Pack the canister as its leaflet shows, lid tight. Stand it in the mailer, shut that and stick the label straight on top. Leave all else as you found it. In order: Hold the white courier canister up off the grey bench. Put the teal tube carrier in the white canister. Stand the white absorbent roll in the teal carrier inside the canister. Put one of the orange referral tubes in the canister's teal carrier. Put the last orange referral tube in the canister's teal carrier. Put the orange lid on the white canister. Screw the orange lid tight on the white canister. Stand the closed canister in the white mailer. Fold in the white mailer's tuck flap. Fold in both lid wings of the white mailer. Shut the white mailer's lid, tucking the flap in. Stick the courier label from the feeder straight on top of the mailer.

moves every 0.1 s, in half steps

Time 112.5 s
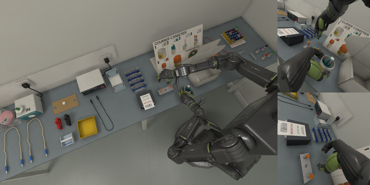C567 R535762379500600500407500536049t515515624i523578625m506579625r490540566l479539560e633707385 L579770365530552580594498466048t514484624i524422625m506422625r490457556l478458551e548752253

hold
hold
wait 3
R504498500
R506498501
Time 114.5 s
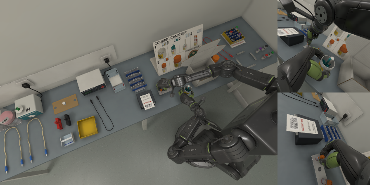C567 R532780370500600500407500536009t515534625i524559626m506558625r490540566l479539560e629717377 L579770365530552580594498466048t515484624i524422625m506422625r490457556l478458551e548752253

Rt501509497i499494498m500496498r500500497l501501498
Rt501511497i499493498m500495498
Rt501511497r500500497l501500497
Rt502511497i498493498r500500497l500500498
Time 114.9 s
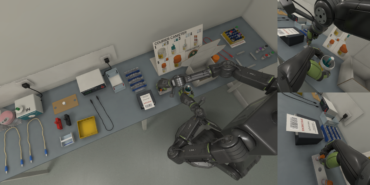C567 R532780370500600500407500536007t515535624i524557626m507556625r490540563l479539557e629717377 L579770365530552580594498466048t515484624i524422625m506422625r490457556l478458551e548752253

Rt502510497l500500498
Rt501508497i499495498m499498499r500500497l500500498
Rt501505499i499496499m500499500r500500497l500501498
Rt501504499r500501498l500501498
Rt502506498
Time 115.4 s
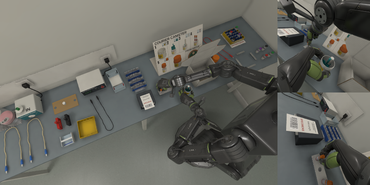C567 R532780370500600500407500536008t515534624i524557626m506557625r491541559l479540554e629717377 L579770365530552580594498466048t515484624i524422625m506422625r490457556l478458551e548752253

Rr499501499
Rt501505499r499501500
Rt501506498
Rt502509498i499494498m499497499
R503492499t502512496i499493497m499496498r500501499l500501499
R503484499r500501498l500501498
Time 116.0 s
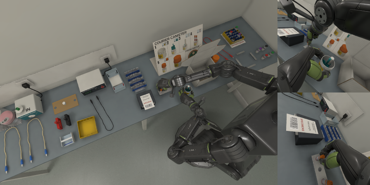C567 R532780370500600500407500536007t515535624i524557626m506556625r490542559l478541553e629716377 L579770365530552580594498466048t515484624i524422625m506422625r490457556l478458551e548752253

R504466500r500501498
R507450500502502501500r500501498
R514434497500506500500i498492497
R524422496500510500500
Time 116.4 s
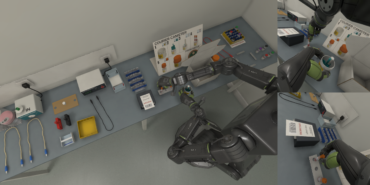C567 R533770370500600500408500538006t515535624i524558626m506556625r490543556l478542551e630712380 L579770365530552580594498466048t515484624i524422625m506422625r490457556l478458551e548752253

R538414495500514500500e518452532
R551412493500516500500
R562416491500516500500
R572422490498514499500
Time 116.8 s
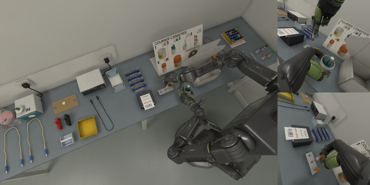C567 R543751369499600501412499548006t515535624i524557625m506556625r490543556l478542551e636702388 L579770365530552580594498466048t515484624i524422625m506422625r490457556l478458551e548752253

R579428489498514499500
R586436489498516499500
R589450488501518498500e541466529
R589466488499520497500
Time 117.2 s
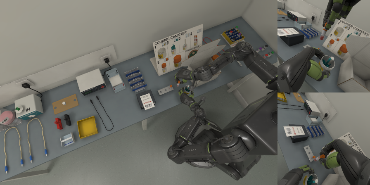C567 R561738367499600500419499558006t515535624i524557625m506556625r490543556l478542551e645695395 L579770365530552580594498466048t515484624i524422625m506422625r490457556l478458551e548752253

R580488488499520497500
R565508490498518499500
R544520494498514499500
R525522497501510498500
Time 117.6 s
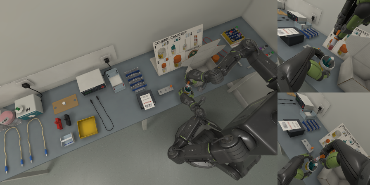C567 R574738365499600500427500569006t515535624i524557625m506556625r490543556l478542551e651696399 L579770365530552580594498466048t515484624i524422625m506422625r490457556l478458551e547752253

R511514497
hold
hold
hold
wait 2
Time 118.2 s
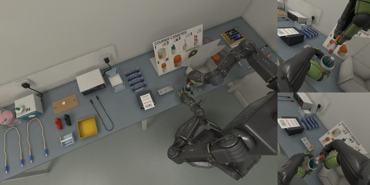C567 R576740365500600500429500570006t515535624i524557625m506556625r490543556l478542551e650696399 L579770365530552580594498466048t515484624i524422625m506422625r490457556l478458551e547752253

Rt501511497i498491497m500498499
hold
hold
R503498495501500503500
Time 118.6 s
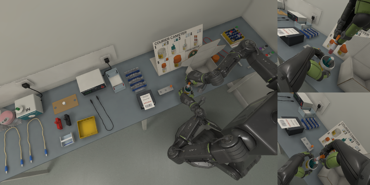C567 R576740365500600500429500570006t514535624i524557626m506556625r490543556l478542551e650696399 L579770365530552580594498466048t515484624i524422625m506422625r490457556l478458551e548752253

R504500493502500504500
R506510494505500503500
R506520494505500503500
R503534495
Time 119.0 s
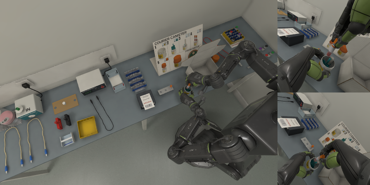C567 R576743363497600503429496570006t514535624i524557626m506556625r490543556l478542551e650698398 L579770365530552580594498466048t515484624i524422625m506422625r490457556l478458551e548752253

R501544498
R503540499
R504526500
R503512499
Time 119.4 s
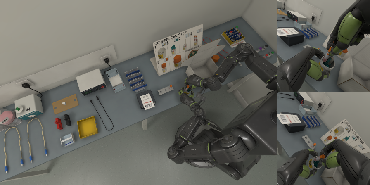C567 R576751363497600503429496570006t514535624i524557626m506556625r490543556l478542551e650703398 L579770365530552580594498466048t515484624i524422625m506422625r490457556l478458551e547752253

R503502499
hold
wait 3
R502498501503500499500
R502500501t503511497e499492502
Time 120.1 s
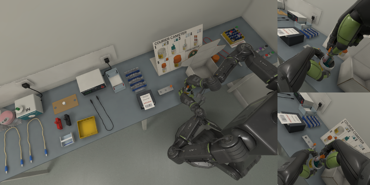C567 R576752364498600504429496570006t514535624i524557626m506556625r490543556l478542551e650703398 L579770365530552580594498466048t515484624i524422625m506422625r490457556l478458551e547752253

R503502499
R503504499
R503504499
R503504499
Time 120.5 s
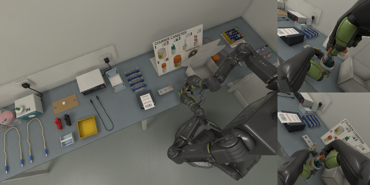C567 R576753364498600505429495570006t515535624i524557626m506556625r490543556l478542551e650703398 L579770365530552580594498466048t515484624i524422625m506422625r490457556l478458551e547752253

R503504499
R503508499
R503496499 L503498499
R503494499
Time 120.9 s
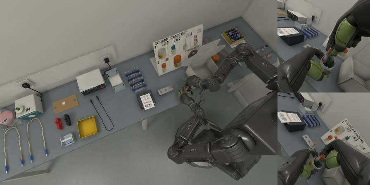C567 R576753364498600504429495570006t515535624i524557626m506556625r490543556l478542551e650703398 L579770365530552580594498466048t515484624i523422625m506422625r490457556l478458551e548752253

L501496498
hold
hold
Rm501498500
R503496499
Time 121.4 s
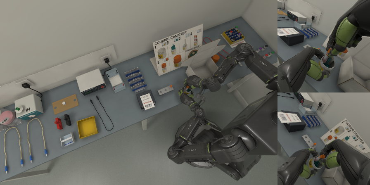C567 R576753364498600504429495570006t515535624i524557626m506556625r490543556l478542551e650703398 L579770365530552580594498466048t515484624i524422625m506422625r490457556l478458551e547752253

R503490499
R503482499
R503472499
R501464498
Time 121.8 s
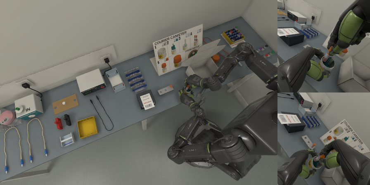C567 R576749364498600504429495570007t515535624i524557626m507556625r490543556l478542551e650702398 L579770365530552580594498466048t515484624i524422625m506422625r490457556l478458551e547752253

R501460498
R503462499
R503470499
R503482499
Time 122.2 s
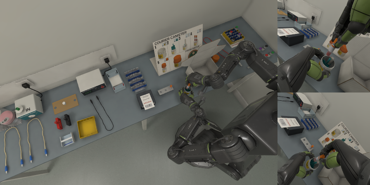C567 R576742364498600504429495570007t515535624i524557626m507556625r490543556l478542551e649698398 L579770365530552580594498466048t515484624i524422625m506422625r490457556l478458551e547752253

hold
R503496499
hold
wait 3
R503502499498500499500
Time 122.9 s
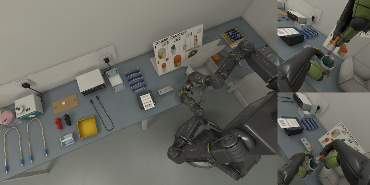C567 R576741363498600504429495570007t515535624i524557626m507556625r490543556l478542551e649698398 L579770365530552580594498466048t515484624i524422625m506422625r490457556l478458551e547752253

R503512499
R503522499501500498500
R503534499e500510500
R501540498500500500500
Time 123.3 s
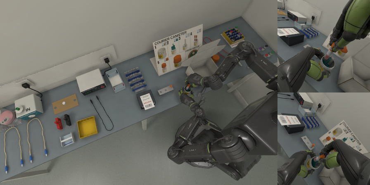C567 R576748363499600504428496570007t515535624i524557626m507556625r490543556l478542551e649700398 L579770365530552580594498466048t515484624i524422625m506422625r490457556l478458551e547752253

R503530499
R503520499
hold
hold
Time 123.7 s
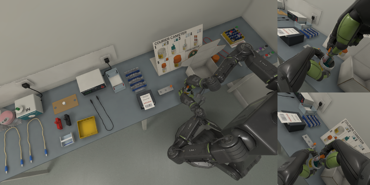C567 R576752363499600504429497570007t515535624i524557626m507556625r490543556l478542551e649702398 L579770365530552580594498466048t515484624i524422625m506422625r490457556l478458551e547752253

hold
R503498499
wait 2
R503500499
R503504499
R503504499
R503502499
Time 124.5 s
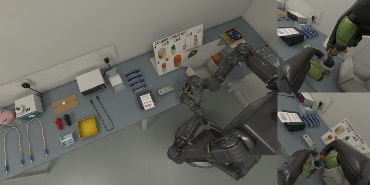C567 R576753363499600504429496570007t515535624i524557626m507556625r490543556l478542551e650703398 L579770365530552580594498466048t515484624i524422625m506422625r490457556l478458551e547752253

R503502499
R503504499
R503508499
R503510499
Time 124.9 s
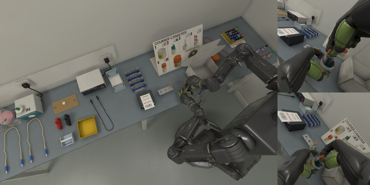C567 R576754363499600504429496570007t515535624i524557626m507556625r490543556l478542551e650704398 L579770365530552580594498466048t515484624i524422625m506422625r490457556l478458551e547752253

R503510499
R503508499
R503508499
R503510499
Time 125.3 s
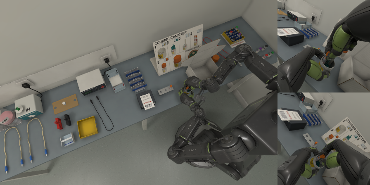C567 R576756363499600504429496570007t515535624i524557626m507556625r490543556l478542551e650705397 L579770365530552580594498466048t515484624i524422625m506422625r490457556l478458551e547752253

R503510499
R503508499
R503508499
R501506498
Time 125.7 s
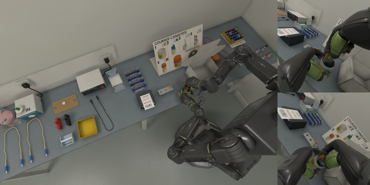C567 R576759363499600504429496570007t515535624i524557626m507556625r490543556l478542551e650707397 L579770365530552580594498466048t515484624i524422625m506422625r490457556l478458551e547752253

hold
R503498499
hold
hold
Rt502506498i499495498m500499499
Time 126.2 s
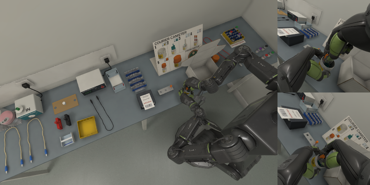C567 R576759363499600504429496570007t515535624i524557626m507556625r490543556l478542551e650707397 L579770365530552580594498466048t515484624i524422625m506422625r490457556l478458551e547752253

Rt500499500i500499500m500499500
Rt500498500i500502500m500502500
Rt500496500i500504500m500505500
Rt500494500i500507500m500510500r500499502l500499501
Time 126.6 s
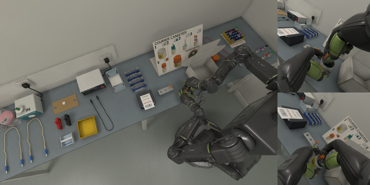C567 R576759363499600504429496570014t515531624i524561626m507560625r490543556l478542551e650707397 L579770365530552580594498466048t515484624i524422625m506422625r490457556l478458551e547752253

Ri500506500r500500504l500498504
Rt500498500i500503500m500504500r500499504l500499503
Rl501499506
Rt500501500r500497504l501499504
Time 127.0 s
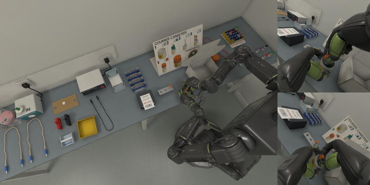C567 R576759363499600504429496570022t515528624i524565626m507566625r490542561l478540557e650707397 L579770365530552580594498466048t515484624i524422625m506422625r490457556l478458551e547752253

Rm500499500r500498504l501499504
Rr500499504
hold
Rr500500502
Rt500488500i500511500m500512500
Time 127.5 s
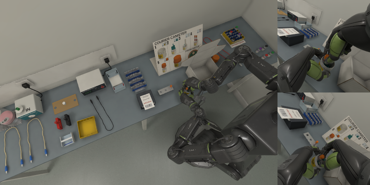C567 R576759363499600504429496570021t515529624i524565626m507565625r490540565l479539560e650707397 L579770365530552580594498466048t515484624i524422625m506422625r490457556l478458551e547752253

R503496499t500486500i500514500m500514500
R503488499
R501478498
R499466502500498500500
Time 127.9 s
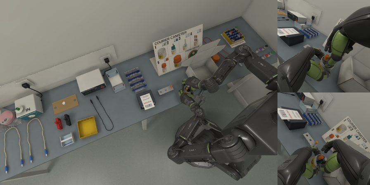C567 R576757363499600504429496570048t515515624i524579626m507578625r490540566l479539560e650706397 L579770365530552580594498466048t515484624i524422625m506422625r490457556l478458551e547752253

R497452505500492500500e505466508
R490446517500484500500
R477448530498474499500
R461466549497466498500
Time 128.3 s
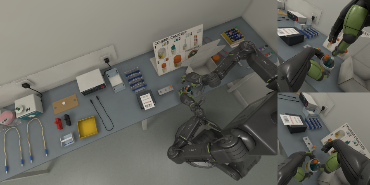C567 R573747367499600504421497561049t515515624i524579626m507579625r490540566l479539560e653699400 L579770365530552580594498466048t515484624i524422625m506422625r490457556l478458551e547752253

R446490566497462498500
R440516571498460499500
R438540568498458499500e501522498
R444558557497460501500e486526492
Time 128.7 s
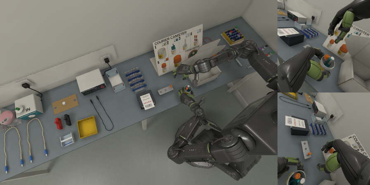C567 R560749382500600502406499534049t515515624i524579626m507579625r490540566l479539560e655700400 L579770365530552580594499466048t515484624i524422625m506422625r490457556l478458551e547752253

R453562542497464501500
R469556524497470501500
R483544508500480500500
R495528501500488500500
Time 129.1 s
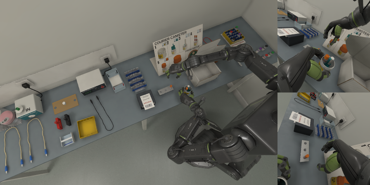C567 R552761388500600500401500513049t515515624i524579626m507579625r490540566l479539560e651706398 L579770365530552580594498466048t515484624i524422625m506422625r490457556l478458551e548752253

hold
hold
hold
hold
hold
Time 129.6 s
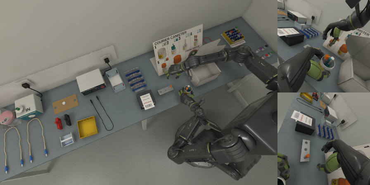C567 R552763388500600500401500511049t515515624i524579626m507579625r490540566l479539560e651707398 L579770365530552580594498466048t515484624i524422625m506422625r490457556l478458551e548752253

R501504491t500513500i500487500m500488500
R500514481
R497526466t500513500i500486500m500487500
R497534458t500511500m500488500
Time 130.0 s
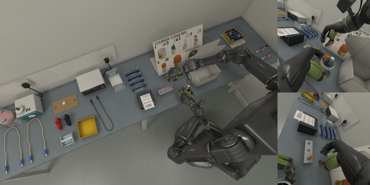C567 R551767383500600500401500511021t515529625i524564626m507565626r490540566l479539560e650709397 L579770365530552580594498466048t515484624i524422625m506422625r490457556l478458551e548752253

R497542463t500509500i500493500m500494500
R498546473t500504500i500494500m499494500
R500544484t500501499i499496499m499497499
R501536494t500506498i499495498m500495498r500501498l500500499
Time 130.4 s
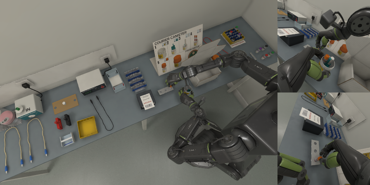C567 R550776378500600500401500511007t515536624i524557625m506557625r490540566l479539560e648715394 L579770365530552580594498466048t515484624i524422625m506422625r490457556l478458551e548752253

R503526499t500501500i500499500m500499500r500501500l500501500
R504528500l500500501e498508496
Rt502497501i500501500r500500501l500500501
R503528502t502501500i499498499m500498499r500500499l500500499
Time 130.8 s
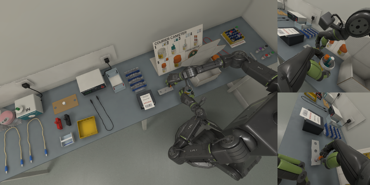C567 R550777378499600500401499511005t513537623i524557625m506557625r490541566l478539560e647715393 L580770365530552580594499466048t515484624i524422625m506422625r490457556l478458551e547752253

Rt502503499i499497498m500497498r500500497l501500497
hold
Ri500498499r500500497l501500497
Rr500500497
Rl500501498
Rr500501498
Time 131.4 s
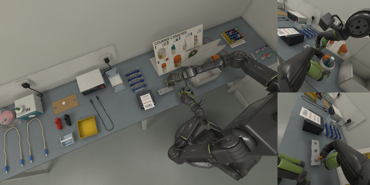C567 R550777378499600500401499511003t513538622i524556624m506556624r490541561l479540555e647715394 L580770365530552580594499466048t515484624i524422625m506422625r490457556l478458551e547752253

hold
hold
R503516499t503501501i500499500m500499500
R503508499t502495502i500505501m500505501r500500502l500500502
R502500501t502489502i501511501m500511501r500499505l500500503
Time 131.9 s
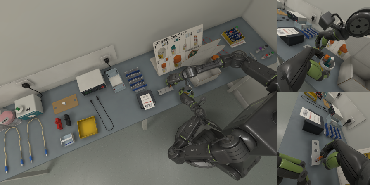C567 R550777378500600500401500511004t513537622i524557625m506557625r490541561l479540555e647715394 L579770365530552580594499466048t515484624i524422625m506422625r490457556l478458551e547752253

R502496501t502487502i500512500m500513500
R504496500t501488502i500508500m500509500r500499503l500500502
R505496499t501491501m500504500r500500502
Rt500493500
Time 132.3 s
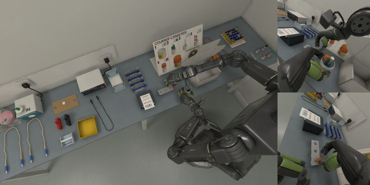C567 R550776378500600500401500511030t515524624i524569625m506569625r490540565l478540558e647715394 L579770365530552580594498466048t515484624i524422625m506422625r490457556l478458551e547752253

Rt500498500l500499501
Rt500502500
hold
hold
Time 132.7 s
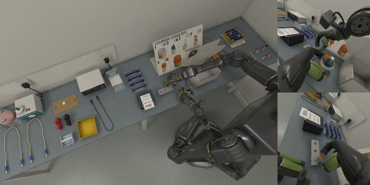C567 R550776378500600500401500511031t515523624i524569625m506569625r490540566l478539559e648715394 L579770365530552580594498466048t515484624i524422625m506422625r490457556l478458551e547752253

Rt500501500
hold
hold
hold
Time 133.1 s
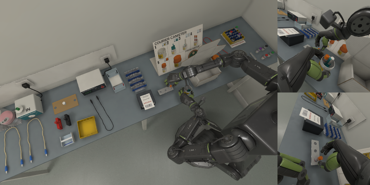C567 R550776378500600500401500511030t515524624i524569625m506569625r490540566l478539559e648715394 L579770365530552580594498466048t515484624i524422625m506422625r490457556l478458551e547752253

hold
hold
hold
hold
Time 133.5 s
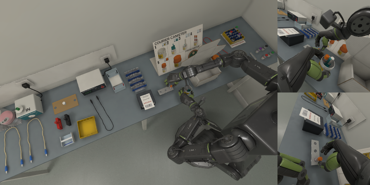C567 R550776378500600500401500511030t515524624i524569625m506569625r490540566l478539559e648715394 L579770365530552580594498466048t515484624i524422625m506422625r490457556l478458551e547752253

hold
hold
hold
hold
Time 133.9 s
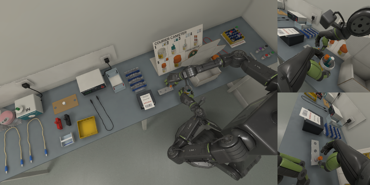C567 R550776378500600500401500511030t515524624i524569625m506569625r490540566l478539559e648715394 L579770365530552580594498466048t515484624i524422625m506422625r490457556l478458551e547752253

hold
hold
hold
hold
